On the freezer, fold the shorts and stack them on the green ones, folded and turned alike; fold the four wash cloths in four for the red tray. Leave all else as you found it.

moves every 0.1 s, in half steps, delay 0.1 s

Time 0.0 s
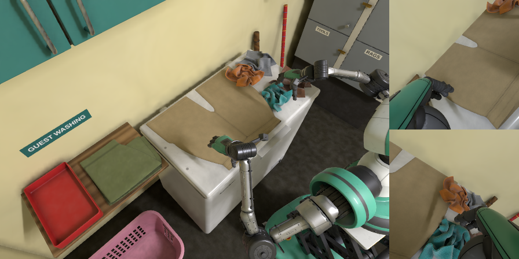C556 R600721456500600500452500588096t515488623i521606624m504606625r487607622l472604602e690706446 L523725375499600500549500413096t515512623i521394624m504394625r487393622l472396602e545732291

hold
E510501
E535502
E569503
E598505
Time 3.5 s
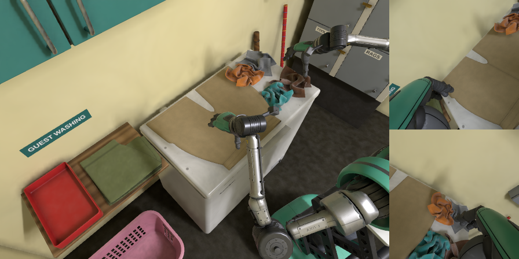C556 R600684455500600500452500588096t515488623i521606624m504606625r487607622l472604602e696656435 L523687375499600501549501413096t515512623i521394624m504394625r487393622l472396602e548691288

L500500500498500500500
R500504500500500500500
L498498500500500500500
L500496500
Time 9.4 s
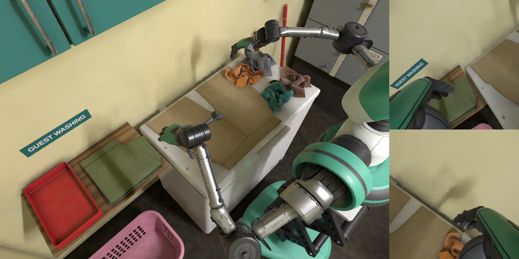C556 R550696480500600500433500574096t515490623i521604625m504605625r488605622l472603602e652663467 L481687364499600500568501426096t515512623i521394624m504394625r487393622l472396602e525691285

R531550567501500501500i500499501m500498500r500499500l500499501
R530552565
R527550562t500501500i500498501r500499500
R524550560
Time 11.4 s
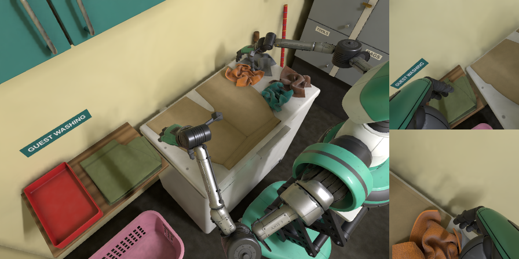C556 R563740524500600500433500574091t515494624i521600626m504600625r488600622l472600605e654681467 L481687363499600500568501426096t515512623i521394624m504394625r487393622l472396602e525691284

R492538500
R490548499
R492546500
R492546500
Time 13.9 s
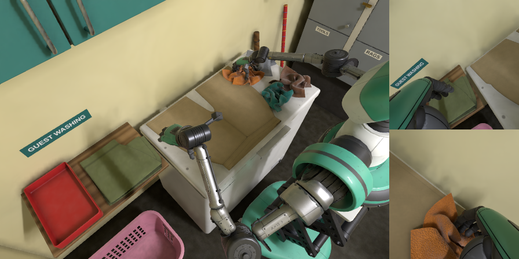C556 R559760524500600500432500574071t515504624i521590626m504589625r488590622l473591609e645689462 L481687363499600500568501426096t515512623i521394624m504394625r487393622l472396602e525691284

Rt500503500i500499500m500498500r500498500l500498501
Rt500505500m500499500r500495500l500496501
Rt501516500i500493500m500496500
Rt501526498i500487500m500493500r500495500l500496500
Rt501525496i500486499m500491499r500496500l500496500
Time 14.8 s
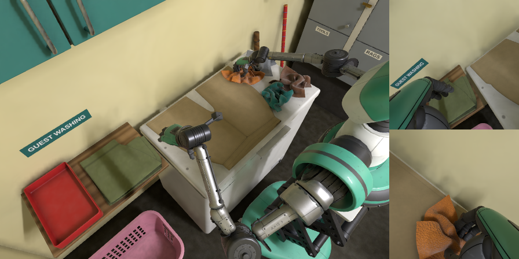C556 R559759524500600500432500574025t516533622i521572625m504575624r488575622l472578609e645689462 L481687363499600500568501426096t515512623i521394624m504394625r487393622l472396602e525691284

Rt499482503i500508501m500505501r500505500l500504500
Rt499483502m500505501r500505500l500505500
hold
hold
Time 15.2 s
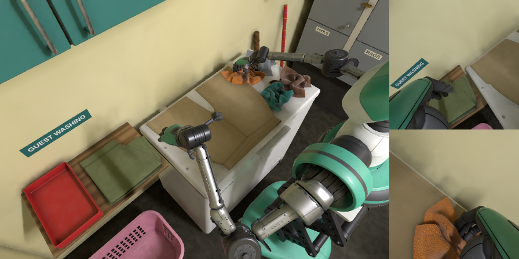C556 R559759524500600500432500574050t515515625i521579626m504580625r488580622l472583609e645689462 L481687363499600500568501426096t515512623i521394624m504394625r487393622l472396602e525691284

Rt500499500
Rt500503500i500498500m500498500r500498500l500499500
Rt500507500i500497500m500499500r500494500l500493500
Rt500502500i500499500m500499500r500499500l500499500
Rt500506499i500496499m500498499r500496500l500496500
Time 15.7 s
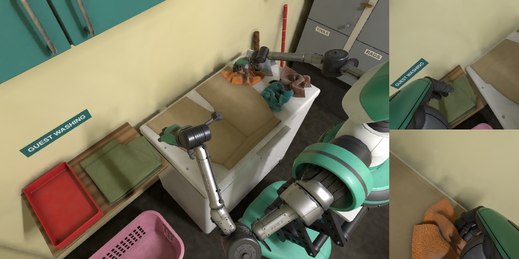C556 R559760524500600500432500574046t515517625i521577626m504579625r488577622l472579609e645689462 L481687363499600500568501426096t515512623i521394624m504394625r487393622l472396602e525691284

Rt501515497i500491498m500494499r500494500l500495500
Rt502524494i500486497m500492498
Rt502525493i500486498m500491499r500495500l500495500
Rt501518494i500488498m500492499r500495500l500495500
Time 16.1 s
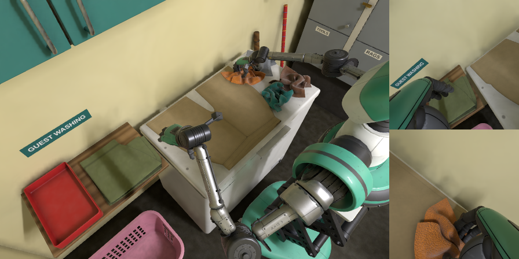C556 R559760524500600500432500574021t516534621i521567624m504572624r488572622l472574609e645689462 L481687363499600500568501426096t515512623i521394624m504394625r487393622l472396602e525691284

Rt501514495i499489498m500493499r500494500l500494500
Rt501515495i499488497m500493499r500493500l500494500
Ri499488497m500494499l501495500
Rt502517494i500487497m500493499r500495499l501496500
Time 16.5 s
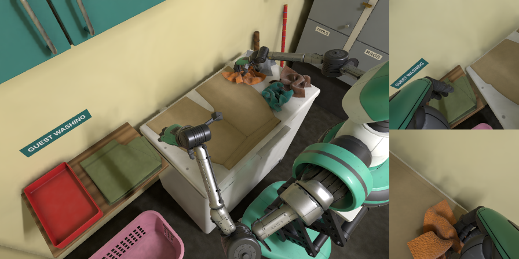C556 R559759524500600500432500574014t516537621i520565624m504567624r488567622l472567609e645689462 L481687363499600500568501426096t515512623i521394624m504394625r487393622l472396602e525691284

Rt502518493r500495499l500497500
Rt502519493i500486496m501493498r500495499l500497500
Rm501493498r500495500
Rt502520492i499486495l500498500
Ri499485495m500492498r500496499l500498500
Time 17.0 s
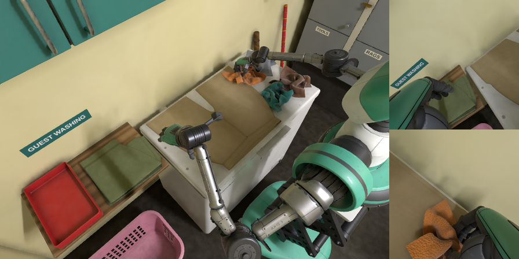C556 R559759524500600500432500574012t516537622i521564625m504564625r487563623l472562609e645689462 L481687363499600500568501426096t515512623i521394624m504394625r487393622l472396602e525691284

Rr500496499
Rt502521492
Rr500496499l500499500
Ri499485495
Ri499484495m500492497r500496499l500499500
Rt502522491
Rl500499500
R503480500r501496499
R507456498i500484494m501492497
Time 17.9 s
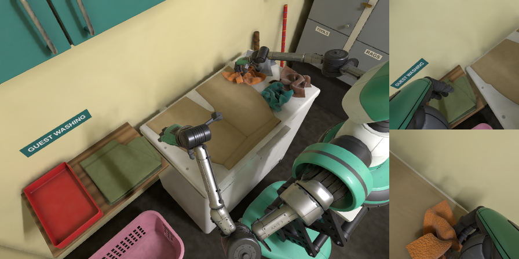C556 R559759524500600500432500574012t516537623i520563625m503564625r487561622l472560609e645689462 L481687363499600500568501426096t515512623i521394624m504394625r487393622l472396602e525691284

R511440497
R513440495499500499500l500499500
R514444497r500497499
R514448497
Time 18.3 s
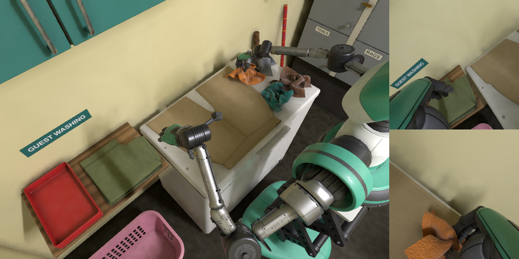C556 R561747523500600500432500574011t517536623i521563625m504563625r488560622l472559609e652683466 L481687363499600500568501426096t515512623i521394624m504394625r487393622l472396602e525691284

R515452495
R518452495
R520456496m501492497
R522456496
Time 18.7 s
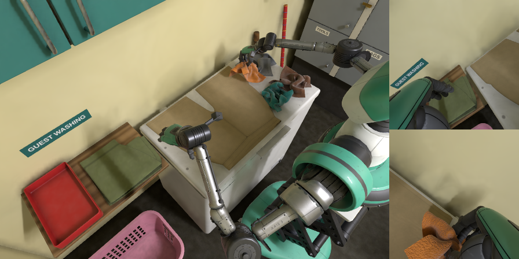C556 R565737522500600500432500574011t517536623i521563625m504563625r487560622l472558609e658679467 L481687363499600500568501426096t515512623i521394624m504394625r487393622l472396602e525691284

R525460496
R527460497t501523490
R528462499
R531464499
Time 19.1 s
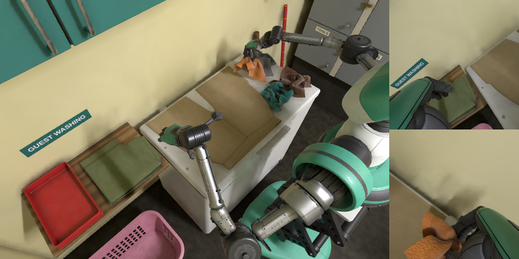C556 R570728522500600500432500574011t517536623i521563625m504563625r487560622l472558609e664676468 L481687363499600500568501426096t515512623i521394624m504394625r487393622l472396602e525691284

R534468498
R534470498
R524480497
hold
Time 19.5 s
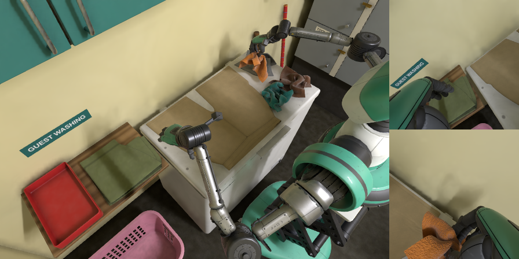C556 R577722521500600500432500574011t517536623i521563625m504563625r487560622l472558609e671674468 L481687363499600500568501426096t515512623i521394624m504394625r487393622l472396602e525691284

hold
hold
hold
hold
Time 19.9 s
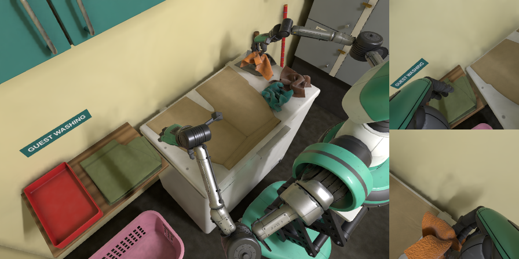C556 R577722521501600500432501574011t517536623i521563625m504563625r487560622l472558609e671674468 L481687363499600500568501426096t515512623i521394624m504394625r487393622l472396602e525691284

hold
hold
hold
hold
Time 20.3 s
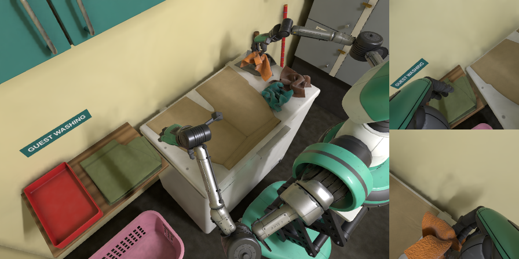C556 R578722521500600500432501574011t517536623i521563625m504563625r487560622l472558609e671674468 L481687363499600500568501426096t515512623i521394624m504394625r487393622l472396602e525691284

hold
hold
hold
hold
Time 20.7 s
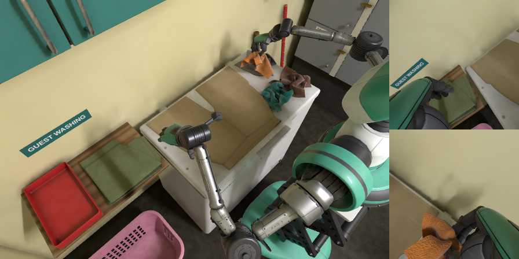C556 R577722521500600500432501574011t517536623i521563625m504563625r487560622l472558609e671674468 L481687363499600500568501426096t515512623i521394624m504394625r487393622l472396602e525691284

hold
hold
hold
hold
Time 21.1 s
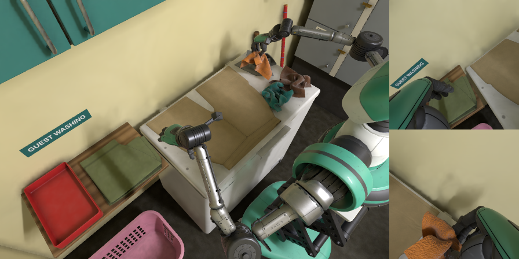C556 R577722521501600500432501574011t517536623i521563625m504563625r487560622l472558609e671674468 L481687363499600500568501426096t515512623i521394624m504394625r487393622l472396602e525691284

hold
hold
hold
hold
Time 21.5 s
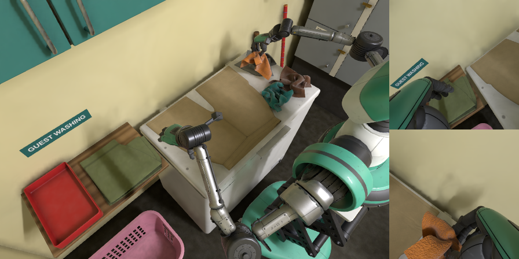C556 R577722521500600500432501574011t517536623i521563625m504563625r487560622l472558609e671674468 L481687363499600500568501426096t515512623i521394624m504394625r487393622l472396602e525691284

hold
hold
hold
hold
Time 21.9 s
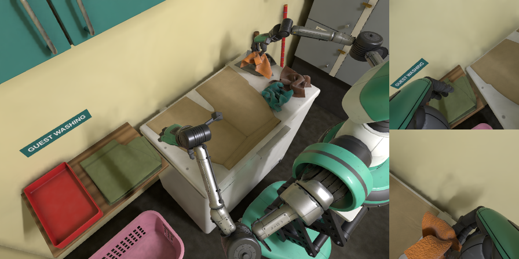C556 R577722521501600500432501574011t517536623i521563625m504563625r487560622l472558609e671674468 L481687363499600500568501426096t515512623i521394624m504394625r487393622l472396602e525691284

hold
hold
hold
hold
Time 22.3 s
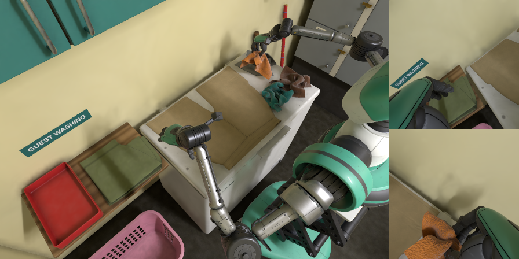C556 R577722521501600500432501574011t517536623i521563625m504563625r487560622l472558609e671674468 L481687363499600500568501426096t515512623i521394624m504394625r487393622l472396602e525691284

hold
hold
hold
hold
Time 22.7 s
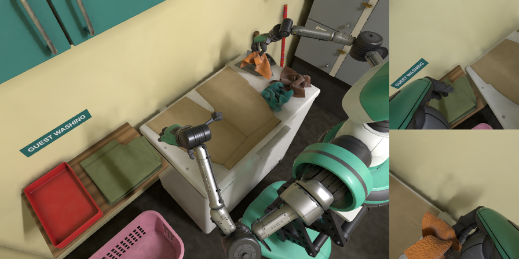C556 R577722521501600500432501574011t517536623i521563625m504563625r487560622l472558609e671674468 L481687363499600500568501426096t515512623i521394624m504394625r487393622l472396602e525691284

R504496504
R522488520
R541478538501502501500
R549478545
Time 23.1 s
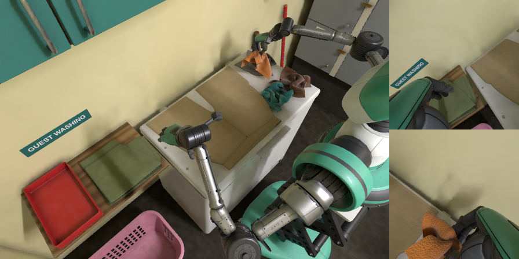C556 R580720524500600500432501574011t517536623i521563625m504563625r487560622l472558609e674673468 L481687363499600500568501426096t515512623i521394624m504394625r487393622l472396602e525691284

R546482545
R537488539
R530492535
R521496530
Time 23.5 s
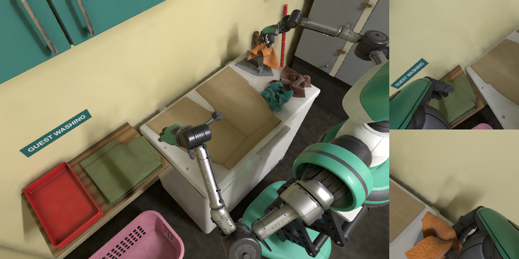C556 R589717533500600500433500574011t517536623i521563625m504563625r487560622l472558609e676672468 L481687363499600500568501426096t515512623i521394624m504394625r487393622l472396602e525691284

R512500525
R504510520
R499522518
R497536519
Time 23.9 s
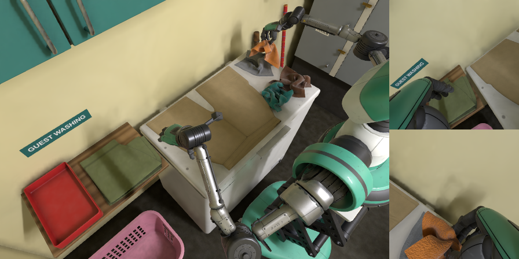C556 R592718538500600500433500574011t517536623i521563625m504563625r487560622l472558609e674673468 L481687363499600500568501426096t515512623i521394624m504394625r487393622l472396602e525691284

R495550517
R495556514
R494556513
R492554515
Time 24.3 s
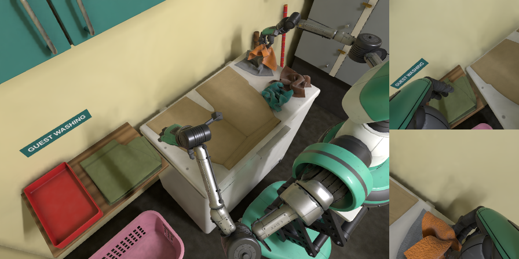C556 R591729542500600500433500574011t517536623i521563625m504563625r487560622l472558609e669678468 L481687363499600500568501426096t515512623i521394624m504394625r487393622l472396602e525691284

R491550513
R493542510
R490538505e477494501
R492532506e476476503
